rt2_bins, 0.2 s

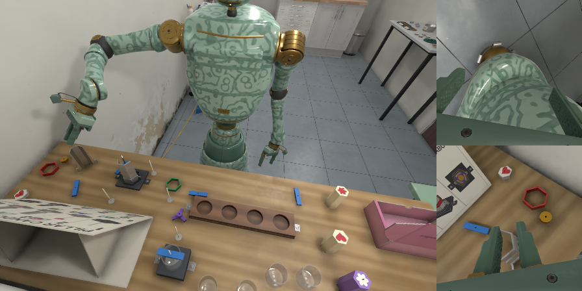R 511 -518 986, 57 -42 -71, -59 -81 0, 20. L 39 289 473, 39 -18 -90, 61 -68 40, 110. Base. Camera 931 103 1522, -68 -11 -72, -18 98 3

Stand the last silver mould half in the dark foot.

0 128 129 123 128 128 126 209 128 128 128 128 128 128 0 128 128 128
